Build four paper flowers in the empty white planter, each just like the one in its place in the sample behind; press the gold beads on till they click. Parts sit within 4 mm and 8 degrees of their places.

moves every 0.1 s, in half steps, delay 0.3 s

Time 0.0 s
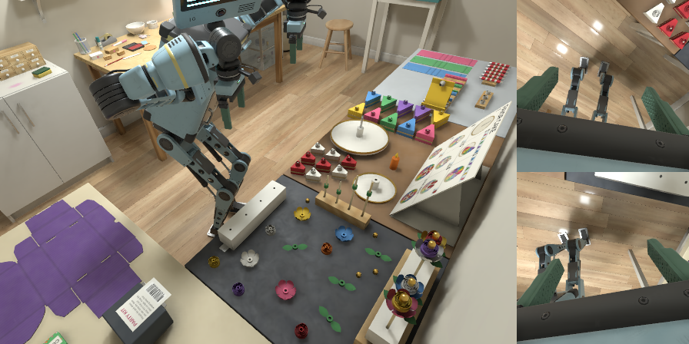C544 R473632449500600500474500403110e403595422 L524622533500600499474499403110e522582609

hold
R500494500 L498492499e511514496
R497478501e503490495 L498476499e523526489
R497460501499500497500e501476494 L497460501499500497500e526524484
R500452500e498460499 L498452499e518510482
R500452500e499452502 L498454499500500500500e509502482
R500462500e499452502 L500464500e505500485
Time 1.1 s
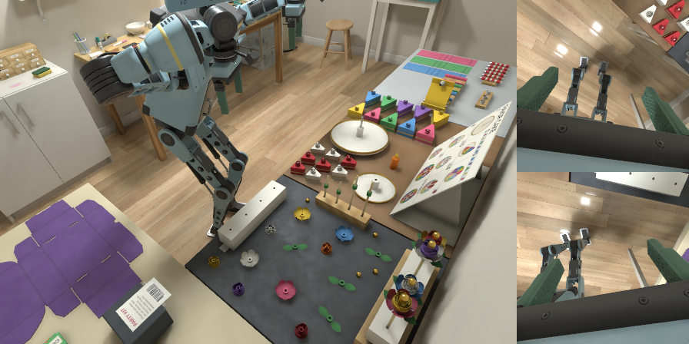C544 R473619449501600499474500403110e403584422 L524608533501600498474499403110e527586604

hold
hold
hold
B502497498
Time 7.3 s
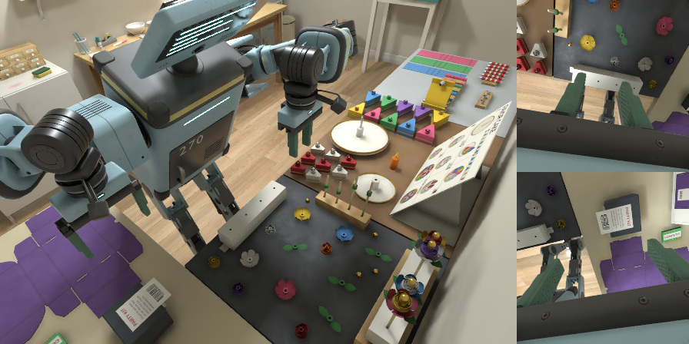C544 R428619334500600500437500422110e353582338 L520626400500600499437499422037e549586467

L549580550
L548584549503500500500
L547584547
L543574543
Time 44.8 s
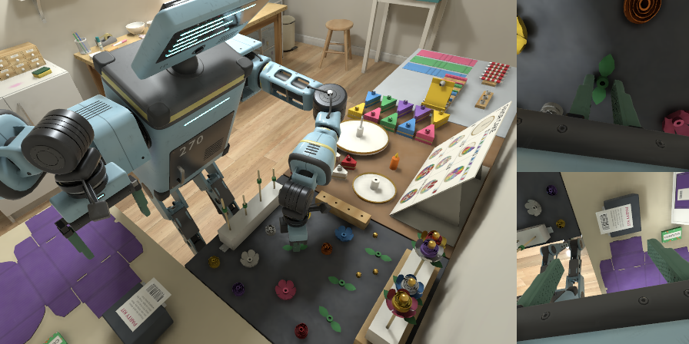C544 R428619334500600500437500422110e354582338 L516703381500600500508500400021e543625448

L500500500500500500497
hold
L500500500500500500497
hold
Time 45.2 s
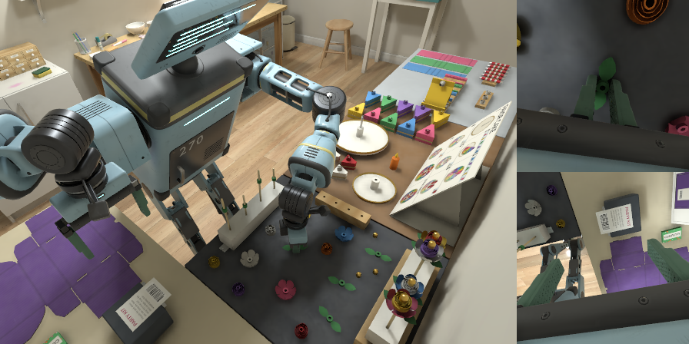C544 R428619334500600500437500422110e354582338 L516706381500600500508500400016e543627448

hold
L500500500500500500496
L500500500500500500508
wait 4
L500490500500510500500
L500478503500520500500
L496462514500528500500
L489450527500534500500
L483444545500536500500
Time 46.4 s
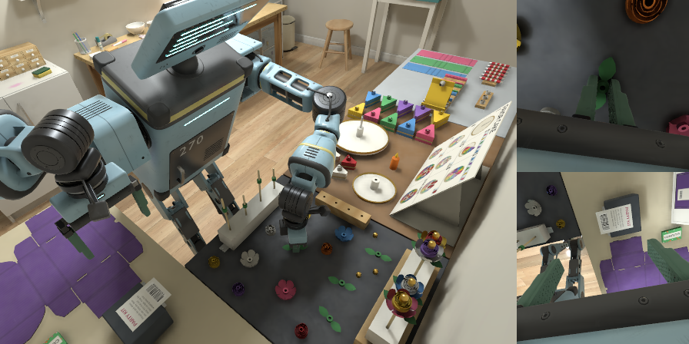C544 R428619334500600500437500422110e354582338 L516705381500600500505500400015e543626448

L477446557501536502500
L475448562501534502500
L475450564501534502500
L475452567503536500500
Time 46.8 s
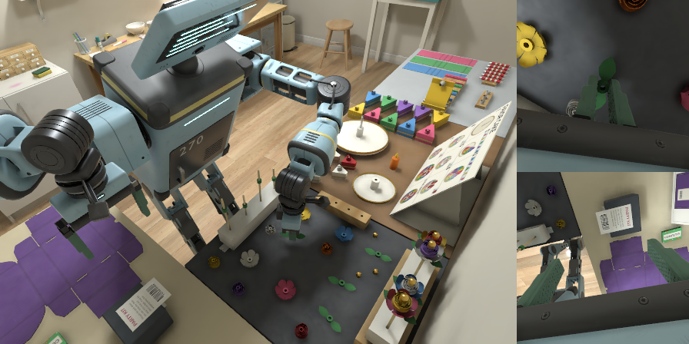C544 R428619334500600500437500422110e354582338 L514695387501600499481500402015e547620453

L475454567503536500500
L474452566501536502500e514462535
L474452566500536500500
L475454564500536500500
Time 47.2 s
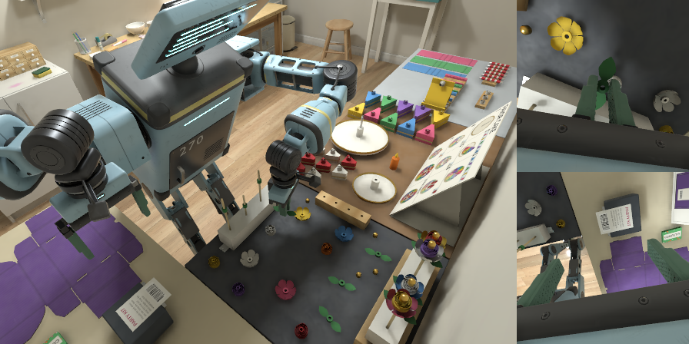C544 R428619334500600500437500422110e354582338 L508683401500600500455500411015e552612462

L477458560501536502500
L481464549503536500500
L485472538502534499500
L489480527501528502500
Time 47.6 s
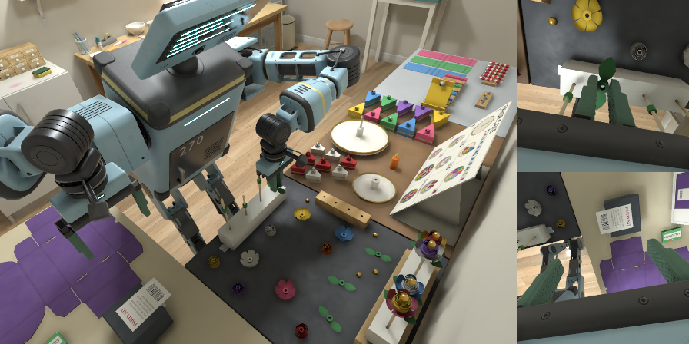C544 R428619334500600500437500422110e354583338 L502673416500600499432500427015e555605470

L494488515501520502500
L497496505
L498500501500502500500
hold
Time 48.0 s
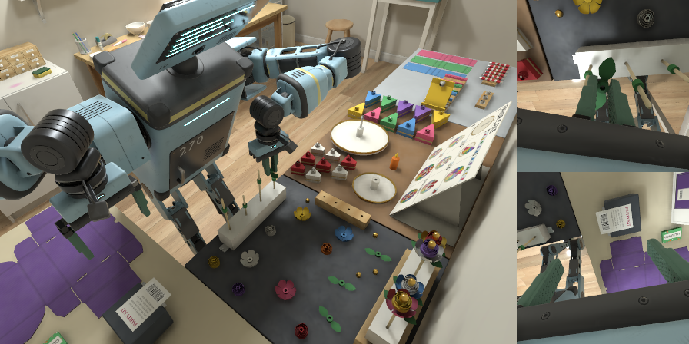C544 R428619334500600500437500422110e354583338 L499666425500600500416500446015e556601475

hold
L506504511
L511508522
L512508527
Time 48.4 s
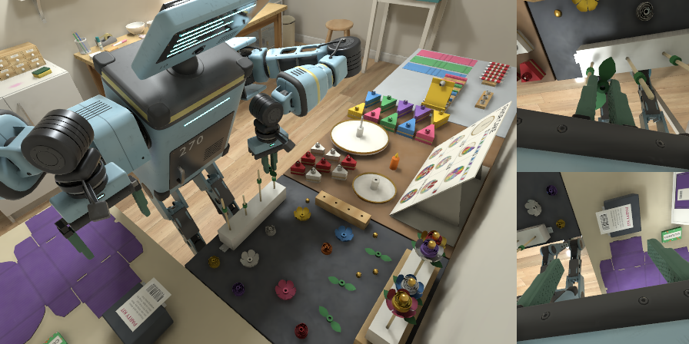C544 R428619334500600500437500422110e354583338 L498666426500600500413500450015e556601475

L511508522
L507508512e501496514
L503510503e500498503
L500512500
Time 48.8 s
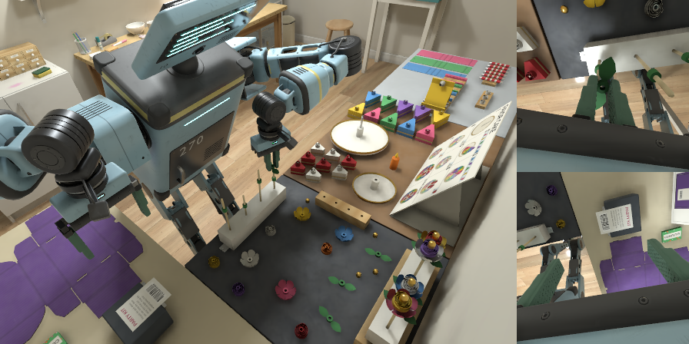C544 R428619334500600500437500422110e354583338 L500667430500600500413500450015e557602479

L500514500
L500506500
hold
hold
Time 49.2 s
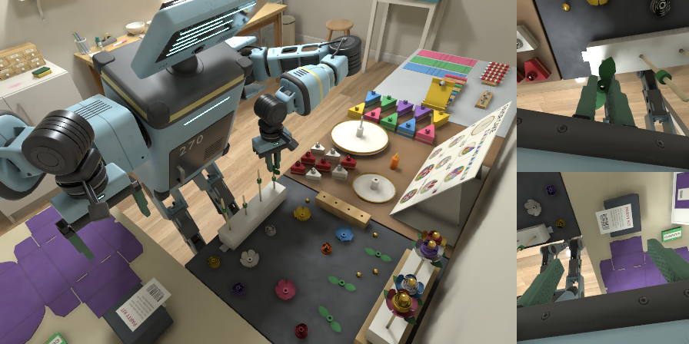C544 R428619334500600500437500422110e354582338 L501670431500600500413500450015e558603481

hold
L499512498
L499526498
L500530500
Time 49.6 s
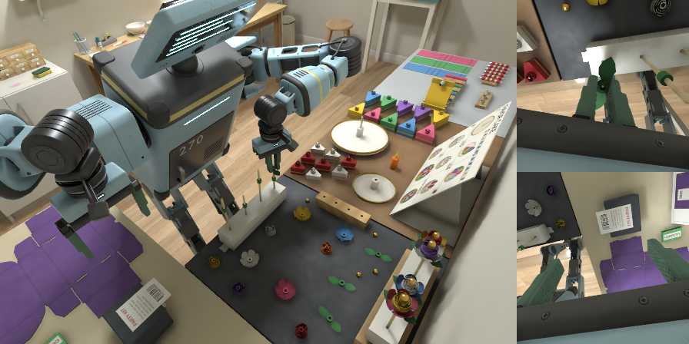C544 R428619334500600500437500422110e353582338 L501670431500600500413500450015e558603481

L500530500
L500522500
L500516500
L500510500
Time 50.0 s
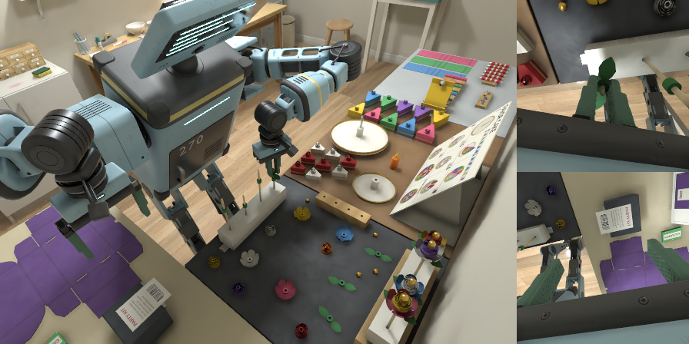C544 R428619334500600500437500422110e353582338 L501676431500600500414500450015e558606480

L500504500500500500510
hold
L500500500
hold
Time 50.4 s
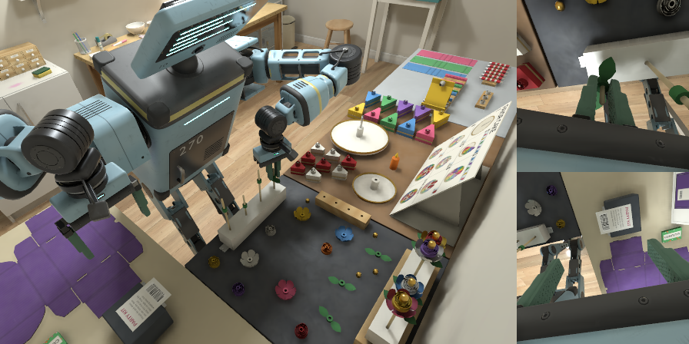C544 R428619334500600500437500422110e353582338 L501679431500600500414500450015e558609479

hold
hold
L500498500
L500486500
L500468500
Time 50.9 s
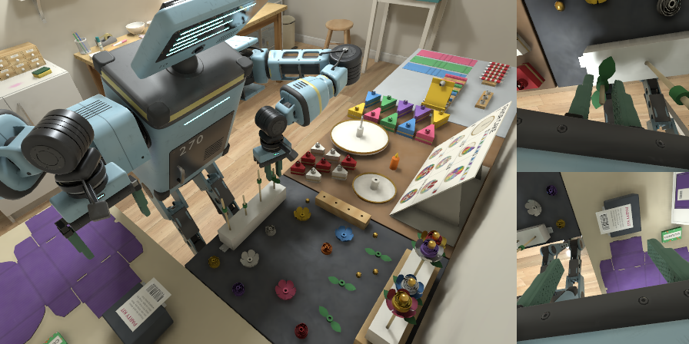C544 R428619334500600500437500422110e353582338 L501679431500600500414500450025e558609479

L500450500499498498500
L503440497499494498500e498458510
L519454485499490498500e499468511
L540478470499486498500e500486513
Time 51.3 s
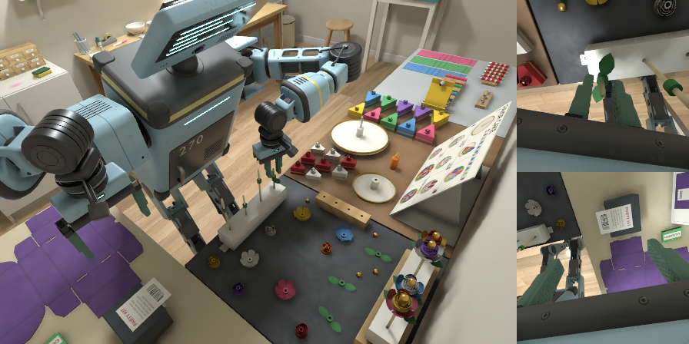C544 R428619334500600500437500422110e353582338 L501674431500600500414500450025e558607480

L558506455496486498500e502508509
L572526443496486498503e504518505
L580538440499488498500
L580536437497488497500
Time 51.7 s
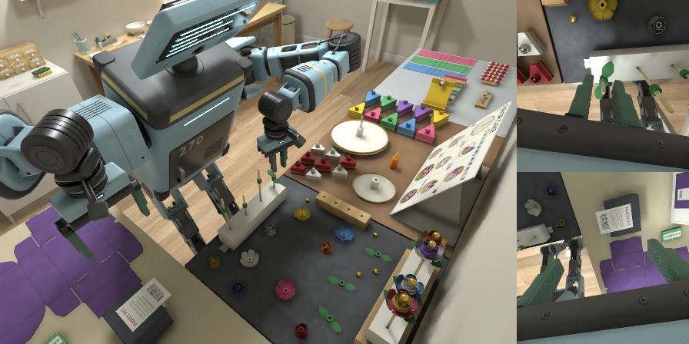C544 R428619334500600500437500422110e354582338 L507666426502600498418500443025e558601482

L579542438497486497500
L579542438496486495500
L579542438496488495500e495520475
L579540438496488495500
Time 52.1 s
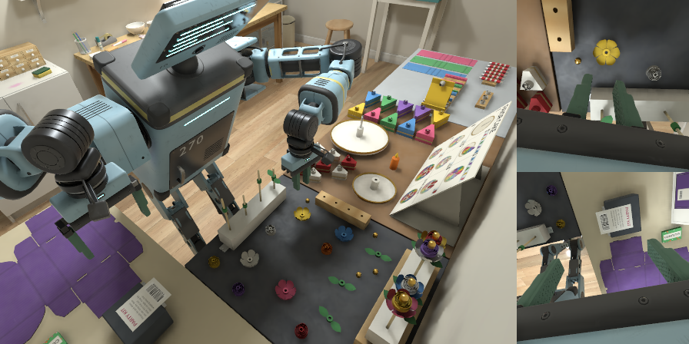C544 R428619334500600500437500422110e354582338 L524674413503600497424500435028e558606482

L580540437496486495500
L579542438497486497500
L579540438496488498500
L577540437495488497500
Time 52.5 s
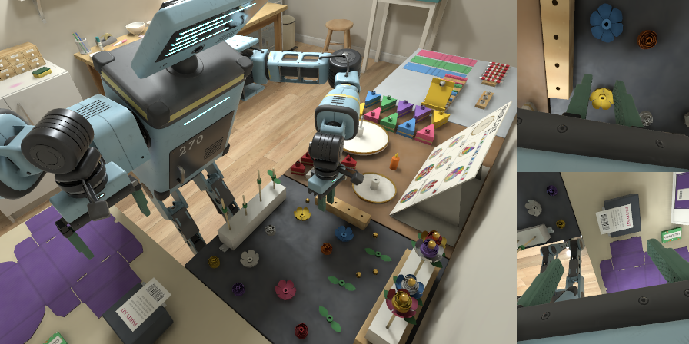C544 R428619334500600500437500422110e353582338 L542682399506600495431501427028e557611476

L577540437496486495500
L576540438499486496500
L568536444497488497500
L556528454496488495500
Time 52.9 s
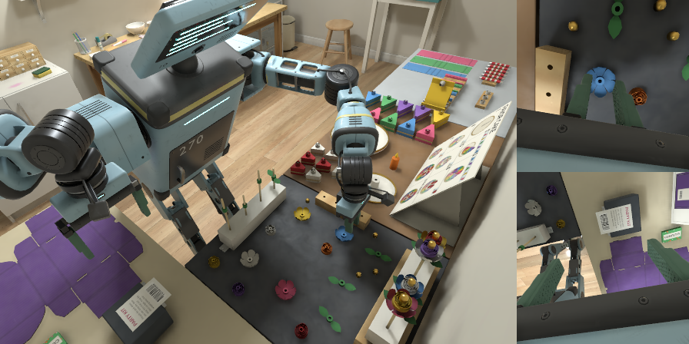C544 R428619334500600500437500422110e354582338 L560691386508599494439500420028e554619466

L540520467496490495500
L523512478497492497500
L510506490
hold
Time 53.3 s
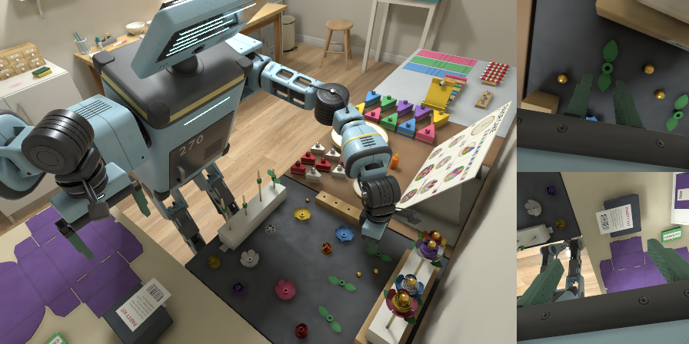C544 R428619334500600500437500422110e354582338 L574698375511599494448500415028e545626451

hold
L499514498499500498497
L499526496499500498496
L497528497500500500497
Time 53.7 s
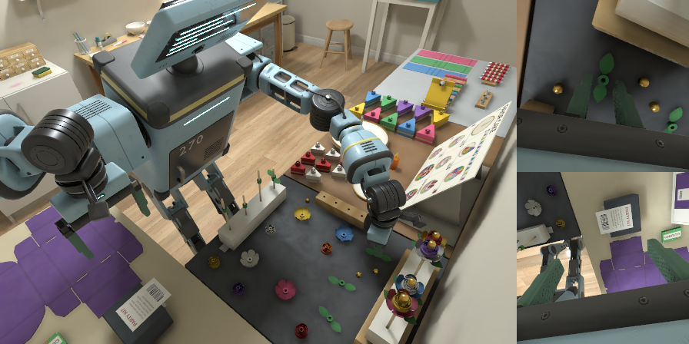C544 R428619334500600500437500422110e353582338 L576699374512599493450500414028e541628447

L500522500
L500514500500500500497
hold
L500502500500500500497
